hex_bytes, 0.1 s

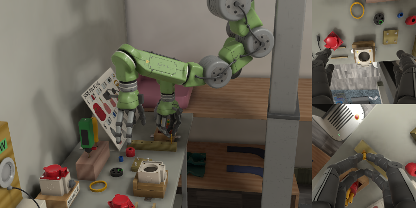R 25 726 1484, 0 100 0, -82 0 -58, 3, tips 18 -8 147, 18 11 148, -18 6 146, -18 -6 146. L -107 574 1199, 0 100 0, 29 0 96, 126, tips 18 74 147, 18 -74 147, -18 -74 147, -18 74 147. Base. Camera 1582, -1 37 93, 100 4 0

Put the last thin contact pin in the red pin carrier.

7FC802770800800800FFF800800800800800800800800800800800800800800800800800800000800800800800800800800800800800800800800800800
